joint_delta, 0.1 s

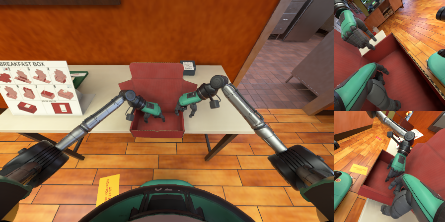R joints 33 32 -32 101 72 -82 -40, 439 -87 895, -8 3 -100, 19 98 1, 33, tips 15 15 125, 15 79 125, 6 47 84, -10 41 66, -21 39 59. L joints 36 32 -45 90 73 -69 -53, 452 66 816, 0 -1 -100, -7 100 -1, 55, tips 16 1 124, 16 -95 125, 6 -44 74, -10 -41 66, -21 -39 60. Torso joints 299. Base. Head 0 48. Camera 107 0 1348, 62 0 -79, 0 -100 0

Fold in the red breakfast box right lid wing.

R501502527492524484575499t500499500i500500500m500498494l499500499 L485500503482511515478485t507496501i499502500m500500500r500500500l500500499 B500500500
